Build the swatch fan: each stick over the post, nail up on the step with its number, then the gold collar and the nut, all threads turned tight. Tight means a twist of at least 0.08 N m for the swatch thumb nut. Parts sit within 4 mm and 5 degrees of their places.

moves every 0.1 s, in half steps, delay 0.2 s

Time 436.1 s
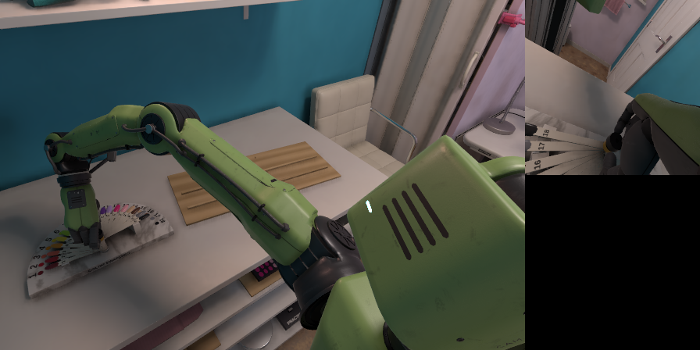C540 R409650362496600499542501409018t517524607i517570607m506544574r490541566e461576366

R500500500502496499500i501495500
Ri501494500
R500500500500504500500t500502500
R500500500498514501500t499499499i500498499
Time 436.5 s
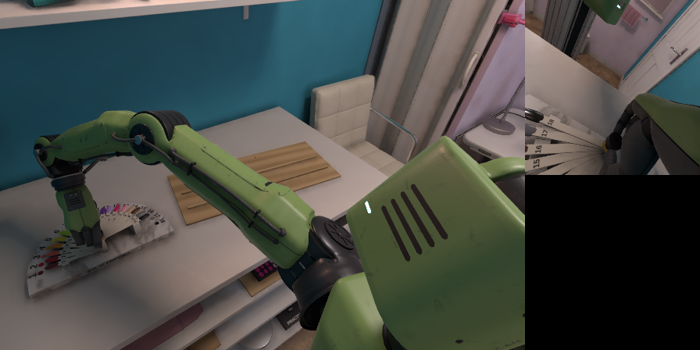C540 R409650362497600500551501414011t518528607i518566608m506543574r490541566e459577363

R500500500498524501500t500504497i501494496m500500498r500500498
R501500502498530501500t501510495i502490494m500500497r500500497
R500500500499530498500t501508497i501492496m500500497
R500498500500532496500t501504498i501494497m500500497r500500497
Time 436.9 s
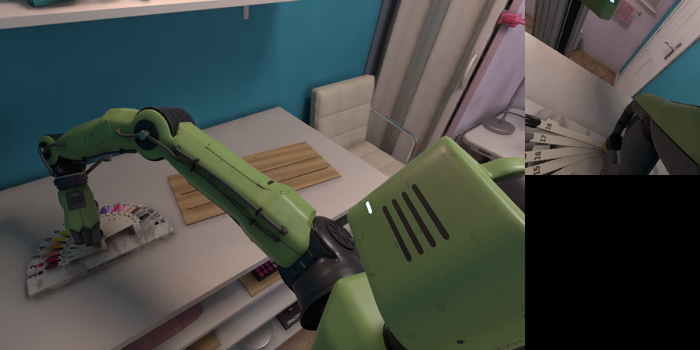C540 R410650362496600500541501409010t517529606i518563607m507544573r490541565e462576367

R500498500501532493500t501503499i500496498m500500497r500500497
R500498500500532491500i501496498m500500497
R500498500500532491500i501495498m500500497r500500497
R500498500499530489500t502504498i501493497m500500497
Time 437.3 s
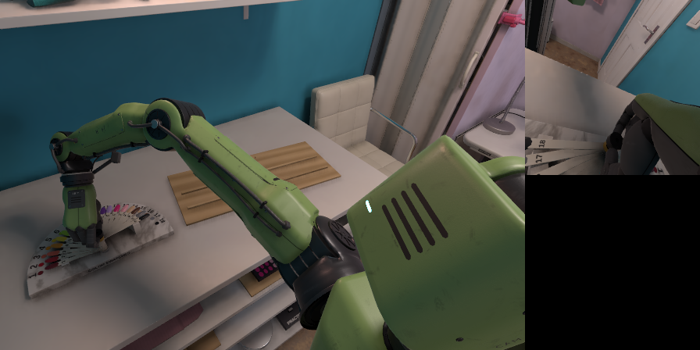C540 R410650362500600500519500402008t516530606i518563607m507544569r490541561e465575371

R500498500499530489500t502506497i501492496m500500497r500501497
R500500500499530489500t503507497i502491496m500500497
R500500500499530489500t503508496i502490495m500501498
R500498500499520494500t504508496m500501498r499501499
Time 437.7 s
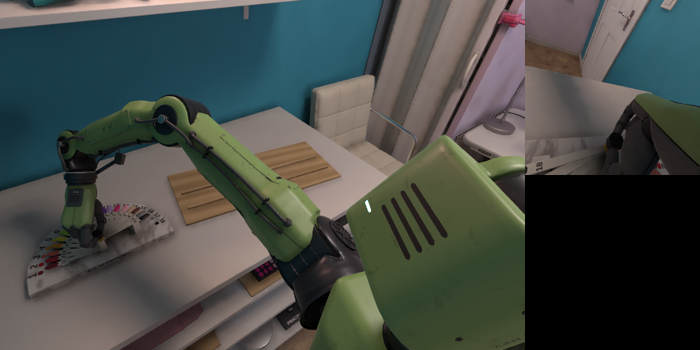C540 R410650362508600499496499400007t515531606i518562607m507544565r490541558e467575373

Rt505512495i502487495
Rr500501499
R499498498500500500500
Rt504509496i500489495
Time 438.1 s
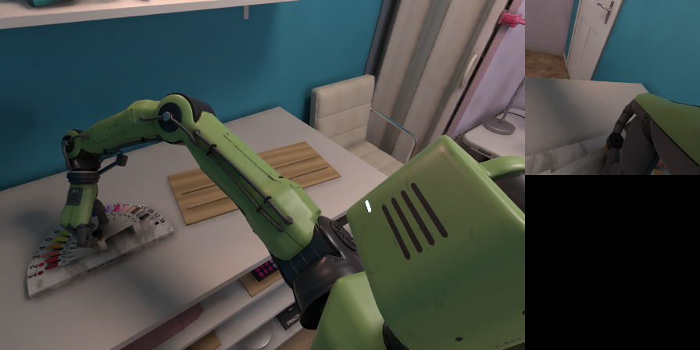C540 R410650362512599497485499401007t515531606i519562607m507545563r490542556e468575374

Rt502503498i500497498
Rt500499500i500501500r499500500
Rt500497500i500502499
Rt500496500i499503500
Rt500495501i499504500
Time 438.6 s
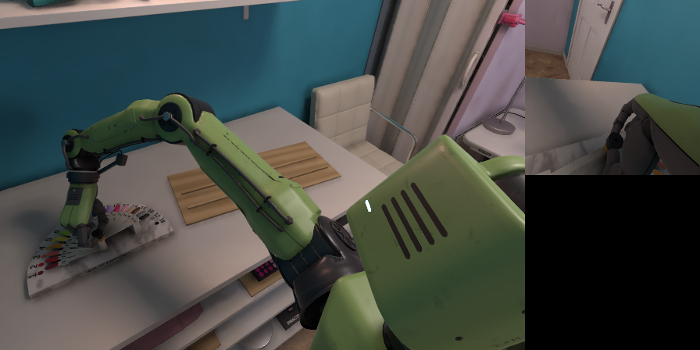C540 R410650362512599497485499401009t514530606i520564608m507545563r489543556e468575374

Rt502495500i499505500m500499505r501498505
Rt502497500i498504500m500498507r501499505
Rt502499500m500498507r501499505
R500500500m500500506r500499505
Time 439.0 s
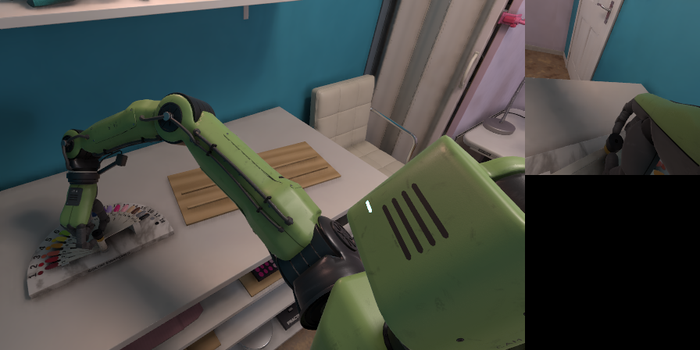C540 R410650362512599497485499401017t515525607i519568608m507544565r490541558e468575374

Rt501500500i499500500m500501504r500499505
R500492500m500501503
R500482500499498498500t500497500i499503500
R500468500497498499500t500497500
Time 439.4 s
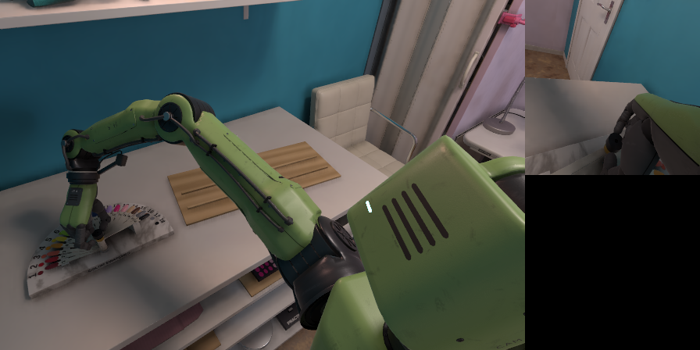C540 R410650362512599497485499401017t516524607i517570608m507543573r490540565e468575374

R501458497497496499500t500497500i500503500
R508448485494486501500t499492502i499507501
R515444471491476504500i499507501
R520440464487470506500
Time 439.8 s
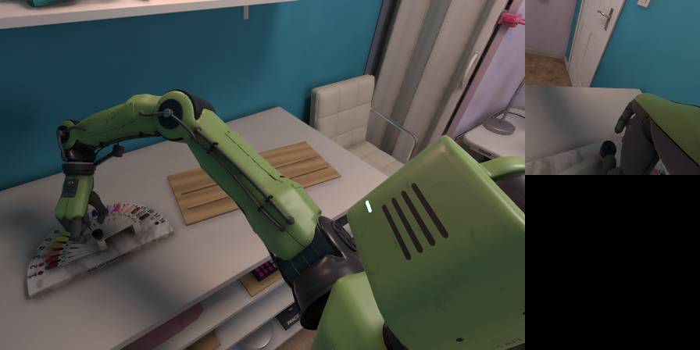C540 R410641361513599495490496401024t516519607i516574608m507543574r490540566e469572373

R525440464488468508500
R526440465488468508500
R528440466490470507500
R528440466490470507500
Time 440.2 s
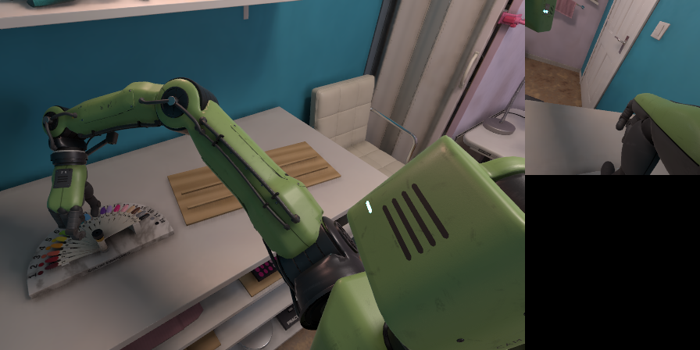C540 R415628354509599489513488402032t515514609i516579609m507543574r490540566e471566372

R529444468490472507500
R520464482495482504500
hold
hold
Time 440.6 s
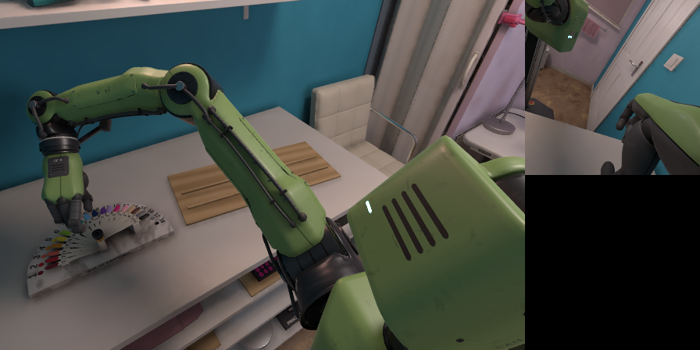C540 R420617347507599485532484407032t515514609i516579609m507543574r490540566e474560371

R501502502
R502500499500500500500
hold
hold
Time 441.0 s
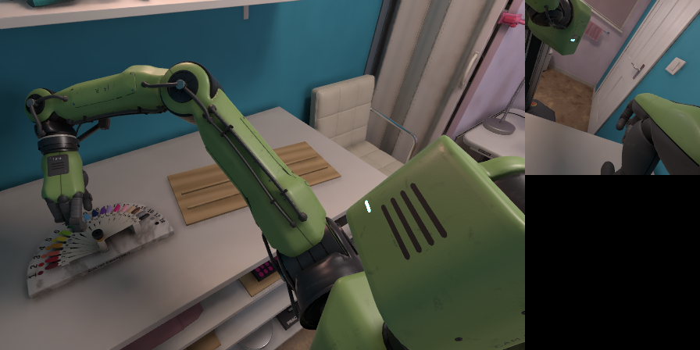C540 R420617348507599485532483407032t515514609i516579609m507543574r490540566e474560371

hold
hold
hold
hold
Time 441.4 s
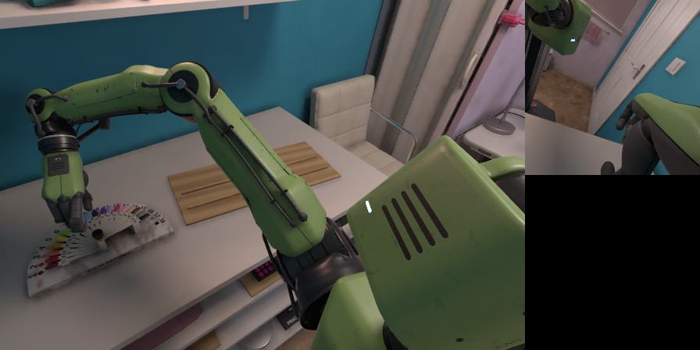C540 R420617347507599485533483407032t515514609i516579609m507543574r490540566e474560371

hold
hold
hold
hold
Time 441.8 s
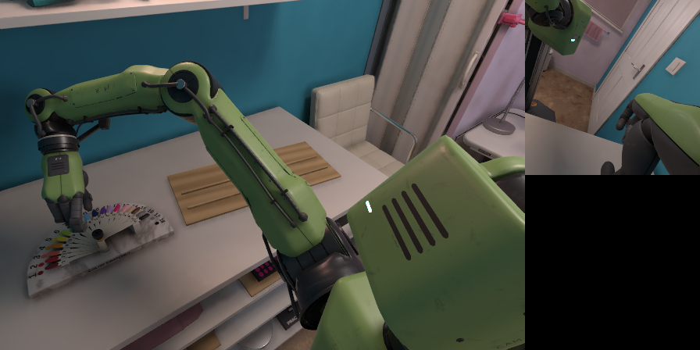C540 R420617347507599485532483407032t515514609i516579609m507543574r490540566e474560371

done
